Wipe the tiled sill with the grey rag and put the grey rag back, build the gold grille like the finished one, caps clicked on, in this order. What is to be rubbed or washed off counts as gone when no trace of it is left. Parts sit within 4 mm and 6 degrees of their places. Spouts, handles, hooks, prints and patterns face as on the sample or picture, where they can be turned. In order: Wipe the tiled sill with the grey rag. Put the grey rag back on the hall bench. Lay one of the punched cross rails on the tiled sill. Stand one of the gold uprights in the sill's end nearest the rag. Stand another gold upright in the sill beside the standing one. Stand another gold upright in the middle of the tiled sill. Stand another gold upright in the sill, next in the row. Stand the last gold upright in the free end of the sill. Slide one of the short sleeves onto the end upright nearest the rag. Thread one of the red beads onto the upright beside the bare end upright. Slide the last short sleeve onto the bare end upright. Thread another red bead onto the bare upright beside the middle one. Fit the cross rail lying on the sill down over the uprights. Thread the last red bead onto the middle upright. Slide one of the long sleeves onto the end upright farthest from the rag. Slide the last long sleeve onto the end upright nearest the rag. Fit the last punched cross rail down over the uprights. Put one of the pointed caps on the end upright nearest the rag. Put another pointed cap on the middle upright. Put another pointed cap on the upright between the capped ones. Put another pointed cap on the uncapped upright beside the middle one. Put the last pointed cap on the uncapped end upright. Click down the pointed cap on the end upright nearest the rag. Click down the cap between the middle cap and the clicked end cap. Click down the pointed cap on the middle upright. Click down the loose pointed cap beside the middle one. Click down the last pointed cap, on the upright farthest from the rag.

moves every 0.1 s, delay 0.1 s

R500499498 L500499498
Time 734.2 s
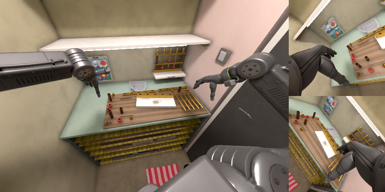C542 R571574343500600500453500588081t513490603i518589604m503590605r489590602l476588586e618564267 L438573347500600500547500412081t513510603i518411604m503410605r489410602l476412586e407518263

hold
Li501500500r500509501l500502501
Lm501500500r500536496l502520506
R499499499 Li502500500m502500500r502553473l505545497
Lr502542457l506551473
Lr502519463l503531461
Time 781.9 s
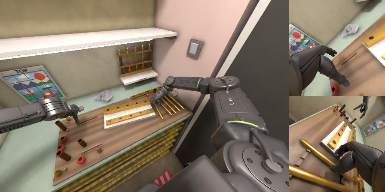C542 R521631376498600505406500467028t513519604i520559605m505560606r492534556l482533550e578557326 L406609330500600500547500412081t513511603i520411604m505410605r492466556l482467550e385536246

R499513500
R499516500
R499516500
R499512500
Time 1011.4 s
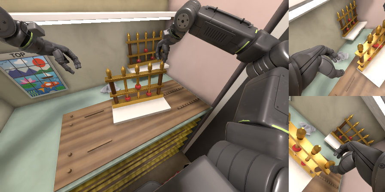C542 R519544376501600502454499589031t512517604i520561605m505562606r492534553l482533548e589524313 L425542339528596502504501400032t513483604i519439606m505438605r492466555l482467550e390523247

R438483485508503504500e466472507 L453517477
R435488484509503504500l500500501 L465512483
R434490484510503505500 L476507487
R434493483511503505500 L487504492
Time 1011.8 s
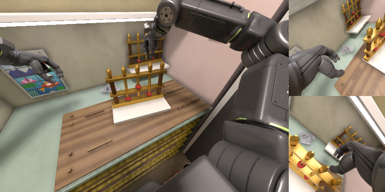C542 R501537372499599511457490590032t513517604i520561605m505562606r492534555l482533550e579514315 L410548332526596502505501400032t513483604i519439606m505438605r492466555l482467550e383528238

R433495482511503506500e454478505
R433497482512504506500e451479504
R434499482513504507500e448480502
R435501483514504507500
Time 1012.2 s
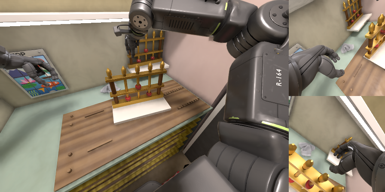C542 R480535367494597522462477589032t513517604i520561605m505562606r492534555l482533550e565507317 L406549330526597502505500400032t513483604i519439606m505438605r492466555l482467550e382529236

R439504483514504507500
R447509485513504507500
R458512488511503506500
R472513492508502505500e470500500
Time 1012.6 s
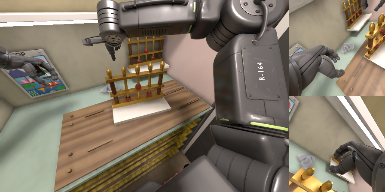C542 R460536363489592537468461587032t513517604i520561605m505562606r492534555l482533550e549503317 L406549330526597502505500400032t513483604i519439606m505438605r492466555l482467550e382529236

R484512495506502504500
hold
R498504498
hold
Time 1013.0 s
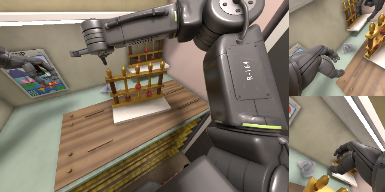C542 R452540361486589544472454584032t513517604i520561605m505562606r492534555l482533550e541502317 L406549330526597502505500400032t513483604i519439606m505438605r492466555l482467550e382529236

hold
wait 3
R502499500
R503500500 L502499500
R503500500
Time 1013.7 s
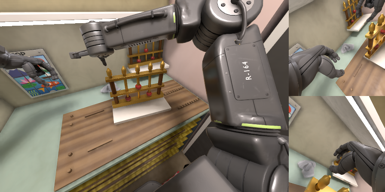C542 R452540361485588545472453584032t513517604i520561605m505562606r492534555l482533550e541502317 L406549330526597502505500400032t513483604i519439606m505438605r492466555l482467550e382529236

hold
hold
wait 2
Rt508504501i500507500m500502500r500500501
Rt530519496i501524499m500513503r500498509l500499503
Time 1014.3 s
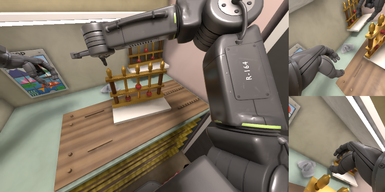C542 R452541361485588545472453584032t513517604i520561605m505562606r492534555l482533550e541503317 L407549330526597502505500400032t513483604i519439606m505438605r492466555l482467550e382529236

Rt542536483i502543489m500542498r497516537l498503520
Rt534549469i502547479m499556485r494557542l490528536
Rt505552463i501529483m499545480r493584516l487561525
Rt489537473i500513489m499521487r496569489l486565500
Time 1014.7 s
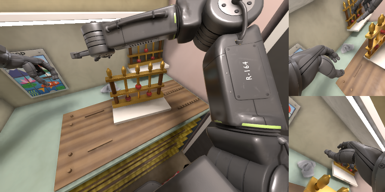C542 R452541361485588545472453584039t551542596i522596600m505591608r491538583l480532564e541503317 L407549330526597502505500400032t513483604i519439606m505438605r492466555l482467550e382529236

Rt490518486i500505495m499509492r499534482l490541485
Rt493506496i500505494m500505495
Rm500505495r500504496l499504496
R502503499i500502498l500502498
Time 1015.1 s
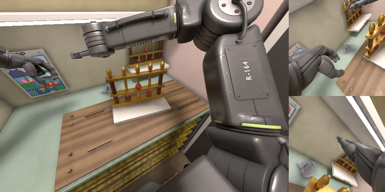C542 R452541361485588545472453584023t550586563i522618584m504625589r485619585l467600575e541503317 L407549330526597502505500400032t513483604i519439606m505438605r492466555l482467550e382529236

R502509499m500501499
R502521500t499500500l500501498
R501533500
R501539499e493513510
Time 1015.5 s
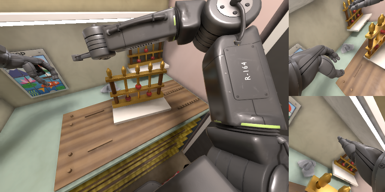C542 R453543361485588545473453584025t547587562i522621581m504629586r485622582l467603572e541504318 L407548330526597502505500400032t513483604i519439606m505438605r492466555l482467550e382529236

R501540499e493513510
R501536499l500501498e493512509
R501531499
R501525499
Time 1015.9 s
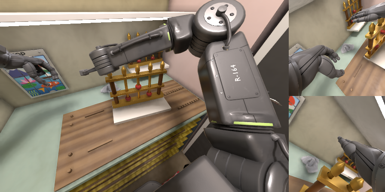C542 R452556361485588545473453584025t547587562i522621582m504629586r485622582l467602573e539508321 L407549330526597502505500400032t513483604i519439606m505438605r492466555l482467550e382529236

R501519499
R501515499
R500513500
R500512501
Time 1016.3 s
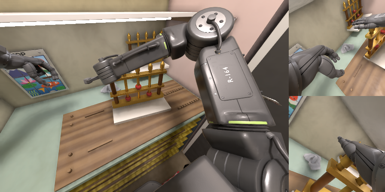C542 R452563361485588545473453584025t547587562i522621582m504629586r485622582l467602574e538511323 L407549330526597502505500400032t513483604i519439606m505438605r492466555l482467550e382529236

R500513501
R499514502
hold
Rt501500500
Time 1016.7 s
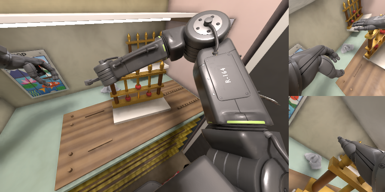C542 R452565362485588544472453584025t547587562i522621582m504629586r485622582l467602573e537512325 L406549331526597502505501400032t513483604i519439606m505438605r492466555l482467550e382530237

hold
Rt499500500
hold
hold
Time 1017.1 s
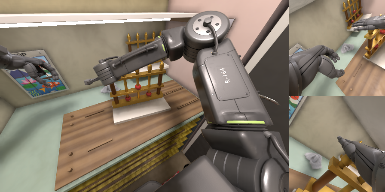C542 R452564362486589544472454584025t548587562i522621582m504629586r485622582l467602573e537512325 L406549331526597502505501400032t513483604i519439606m505438605r492466555l482467550e382530237

R501507502t499501500
R502502501
R502493501502500500500e503495497
R503484500t500500501e504491494
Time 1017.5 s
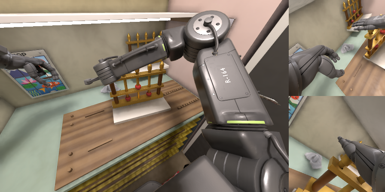C542 R452564362486589543472454585025t546588562i522621582m504629586r485622582l467602573e537512324 L406549331526597502505500400032t513483604i519439606m505438605r492466555l482467550e382530237

R513479502t501500500e515490494
R527477505t499500500e528491495
R539483509e540496498
R546491512t501500500e544502499
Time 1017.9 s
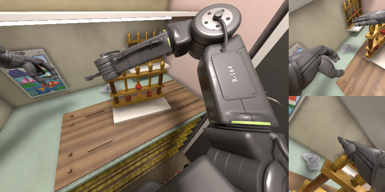C542 R455559362486588544472453584025t546588562i522621582m504629586r485622582l467603573e542509322 L407549330526597502505500400032t513483604i519439606m505438605r492466555l482467550e383529236

R540502512t501500500e537507501
R529512508e525510503
R516517504e512509504
R508518501t501500500
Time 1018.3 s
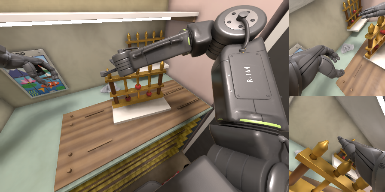C542 R467558366485588545472453584025t547587562i522621582m504629586r485622582l467603572e554510322 L406549330526597502505500400032t513483604i519439606m505438605r492466555l482467550e382529236

R502516500
R501515500t499500500
R500513501t497501500
R500513501
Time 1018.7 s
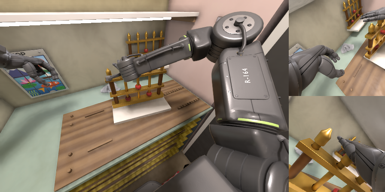C542 R469563366486588545472453584025t548587562i522621582m504629586r485622582l467603572e555512323 L407549330526597502505500400032t513483604i519439606m505438605r492466555l482467550e382529236

R499514502t499500500
R499513503
Rt502499500
hold
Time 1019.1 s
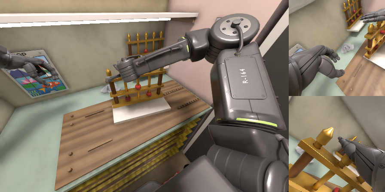C542 R469564367486588544472453584025t545588562i522621582m504629586r485622582l467603572e554513325 L406549331526597502505501400032t513483604i519439606m505438605r492466555l482467550e382529237

Rt502499500
hold
Rt502499500
R502507502t499501500
R502502501
R502493500t499500500
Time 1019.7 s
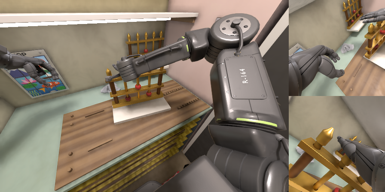C542 R469564367486589544472454584026t548586562i522621582m504629586r485622582l467603572e554513325 L406549331526597502505500400032t513483604i519439606m505438605r492466555l482467550e382529237

R503484499t499500500e504493495
R513479502t499500500e515493493
R526477505e527496491
R538483509e539505493
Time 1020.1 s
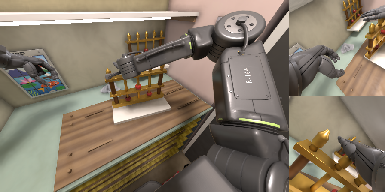C542 R470561367486589544472454584025t547587562i522621582m504629586r485622582l467603572e556511322 L406549330526597501505500400032t513483604i519439606m505438605r492466555l482467550e383529236

R544491512e545518496
R538503512e539522499
R528513509
R516517505
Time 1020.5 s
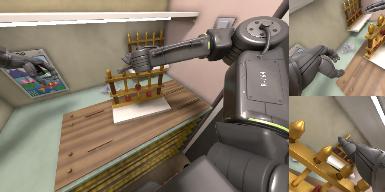C542 R482557370485588545472453584025t546587562i522621582m504629586r485622582l467603572e569515321 L406549330526597502505500400032t513483604i519439606m505438605r492466555l482467550e382529236

R507517501
R503516500
R501514500
R500513501
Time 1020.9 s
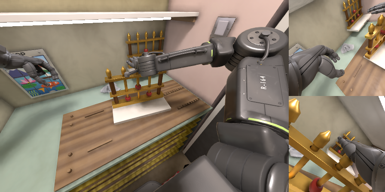C542 R486563372486588545472453584025t546587562i522621582m504629586r485622582l467603572e573520321 L406549330526597502505500400032t513483604i519439606m505438605r492466555l482467550e382529236

R499513501
R499513502e497510506
hold
hold
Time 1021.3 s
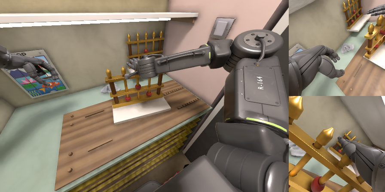C542 R485564373486588545472453584025t546587562i522621582m504629586r485622582l467603572e572521323 L406549331526597502505501400032t513483604i519439606m505438605r492466555l482467550e382529237

hold
hold
R501506501
R502501500
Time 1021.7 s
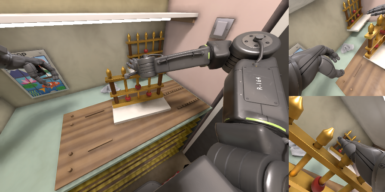C542 R485564373486589544472454584025t546587562i522621582m504629586r485622582l467603572e572522324 L406549331526597502505501400032t513483604i519439606m505438605r492466555l482467550e382530237

R502491500
R504482501t501500500
R515478504
R528478507t500501500
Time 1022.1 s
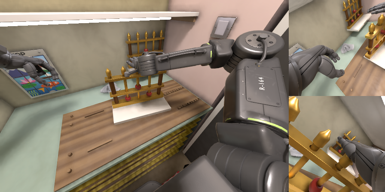C542 R486562372486589544472454584025t547587562i522621582m504629586r485622582l467603572e573521322 L406549330526597501505500400032t513483604i519439606m505438605r492466555l482467550e382529236

R539484510
R544493513t499500500
R537504511
R526514508
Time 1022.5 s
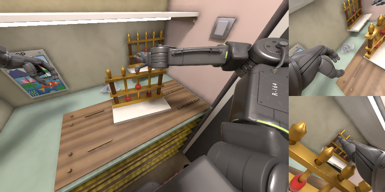C542 R496557376486588545472453584025t547588562i522621582m504629586r485622582l467603572e583524318 L406549330526597502505500400032t513483604i519439606m505438605r492466555l482467550e382529236

R514518504
R506518501
R501515500
R500514500
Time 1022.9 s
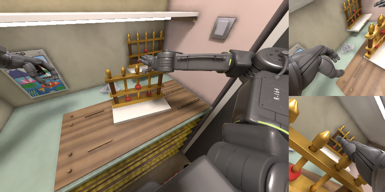C542 R502562378486588545472453584025t547587562i522621582m504629586r485622582l467603572e588530316 L406549330526597502505500400032t513483604i519439606m505438605r492466555l482467550e382529236

R500512501
R500513501t501500500e499509504
R500513502
Rt499500500
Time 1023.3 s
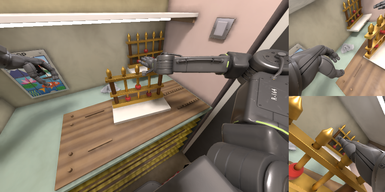C542 R502564379486588545472453584025t548587562i522621582m504629586r485622582l467603572e588531318 L406549331526597502505501400032t513483604i519439606m505438605r492466555l482467550e382529237

hold
hold
Rt501500500
hold
hold
